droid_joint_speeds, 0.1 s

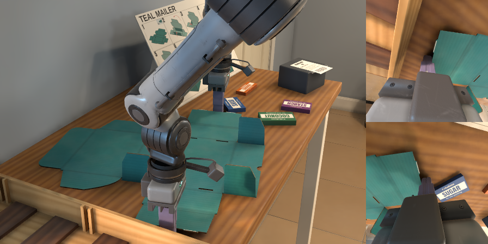R joints 38 44 -87 77 -46 -26 114, 358 -296 866, 0 0 -100, -4 -100 0, 0. L joints 46 39 -97 73 -45 -21 114, 385 283 866, 0 0 -100, -4 -100 0, 0. Torso joints 783. Base. Camera 220 1016 1457, 17 -89 -43, -98 -18 0

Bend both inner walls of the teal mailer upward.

[0.00, -0.01, 0.01, 0.04, -0.04, -0.04, 0.04, 0.95, 0.00, 0.00, 0.01, 0.07, -0.03, -0.05, 0.05, 0.99, 0.000, 0.000, 0.000, 0.00]
